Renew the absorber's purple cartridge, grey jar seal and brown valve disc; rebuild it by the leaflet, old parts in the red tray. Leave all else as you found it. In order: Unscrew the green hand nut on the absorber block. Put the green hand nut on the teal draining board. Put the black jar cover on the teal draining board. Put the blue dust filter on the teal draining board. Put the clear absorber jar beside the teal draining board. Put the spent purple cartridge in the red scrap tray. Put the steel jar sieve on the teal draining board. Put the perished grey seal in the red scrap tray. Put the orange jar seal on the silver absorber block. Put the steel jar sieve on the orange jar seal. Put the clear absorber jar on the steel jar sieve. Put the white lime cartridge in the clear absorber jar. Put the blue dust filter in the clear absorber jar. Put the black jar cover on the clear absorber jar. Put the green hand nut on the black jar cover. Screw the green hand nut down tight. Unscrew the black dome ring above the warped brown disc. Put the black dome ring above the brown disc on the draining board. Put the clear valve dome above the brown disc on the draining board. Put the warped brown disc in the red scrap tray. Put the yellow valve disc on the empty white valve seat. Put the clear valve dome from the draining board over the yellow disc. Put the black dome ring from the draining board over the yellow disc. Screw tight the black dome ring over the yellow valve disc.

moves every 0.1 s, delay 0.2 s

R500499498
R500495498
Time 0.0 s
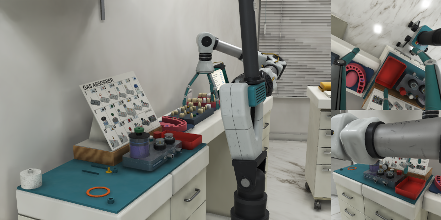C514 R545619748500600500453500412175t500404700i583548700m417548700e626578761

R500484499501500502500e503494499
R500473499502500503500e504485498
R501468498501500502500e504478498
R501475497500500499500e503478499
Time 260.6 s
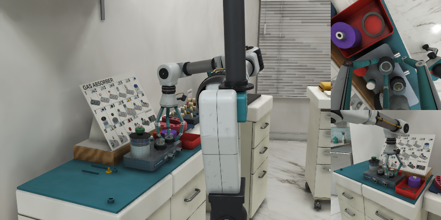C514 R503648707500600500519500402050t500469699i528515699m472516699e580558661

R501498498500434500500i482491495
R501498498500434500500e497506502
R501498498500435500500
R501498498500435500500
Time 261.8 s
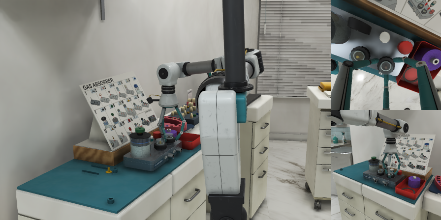C514 R503648706501600500547500588050t500469698i528515699m473517699e580559661

R501498499500434500500t500503500i495498499m504498499
R501498498500438500500t500499500i501500500m500501500
R501498498500457500500i502500500m499501500
R501498499500479500500t500498500i502500500m499501500
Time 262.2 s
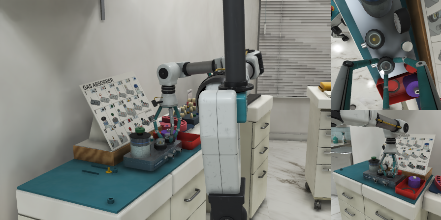C514 R503648706500600500467500595051t500469699i528516699m472517699e580560661

Rt500498500i502501500m499501500
Rt500497500i502501500
Rm499501500
R500498498500503500500m498501500
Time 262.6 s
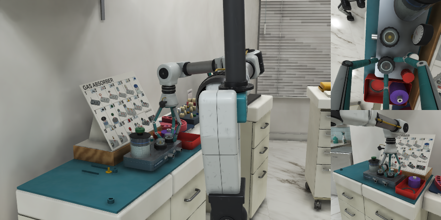C514 R503647706501600500435500576056t500467699i531517699m471518699e580560661

R500499499500521500500t500499500i500501500m498500500
R500499499500542500500e496503502
R501499499500557500500t500499501
R501498498500562500500
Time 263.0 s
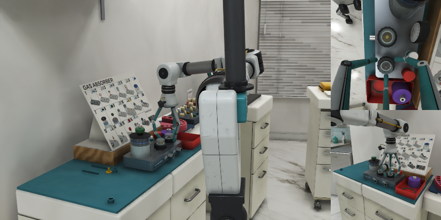C514 R503648706501600500446500584059t500464699i532518699m469519699e580560661

R501498498500563500500
R500498499501563500500e498502501
R500499499501563500500
R500499499501563500500
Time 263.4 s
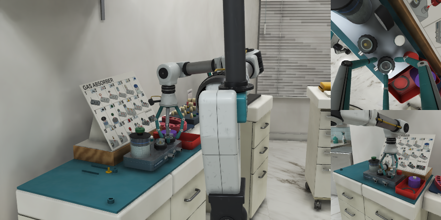C514 R503647706501600499520500598060t500463700i532518699m469518699e580560662

R501498498500563500500
R501498498500564500500
R501498499500564500500e498501501
R501498499501563500500t500503500i498499500m502499500
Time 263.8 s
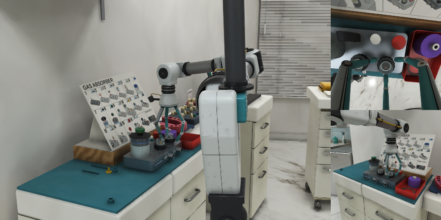C514 R503647706500600499583500555060t500463700i532518699m469518699e580559662

R500498499501563500500t500505500i496498500m504498500
R501499498501559500500t500505500
R501499498500541500500t500506500i496498500m504498500e498503501
R501498499500521500500t500502500i498499500m501499500
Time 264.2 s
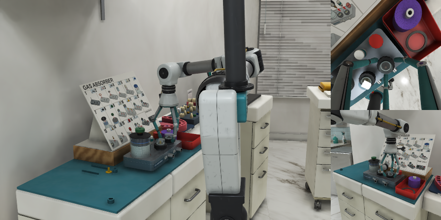C514 R503648706500600500598500479054t500467700i529517699m471517699e580559661

Rt500507498i491495498m507495498
Rt500512496i485492496m514491496
Rt500515496i482490495m517489495
R501498498500496500500t500516496i481489495m518488495
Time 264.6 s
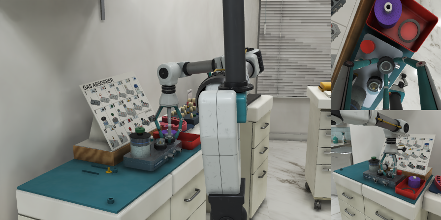C514 R503648706500600500589500454052t500468700i528516699m472517699e580559661

R501498498500478500500t500517496i480488494m520488494
R501498498500457500500
R501498498500443500500
R501497498500438501500
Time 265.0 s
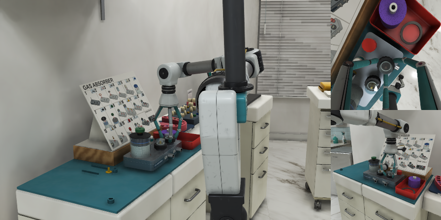C514 R503648706500600500595500468050t500469699i527516699m473516699e580559661

R501497498500437501500e499505501
R501497498500437500500
R501498498500437500500
R501498498500437500500i481486494
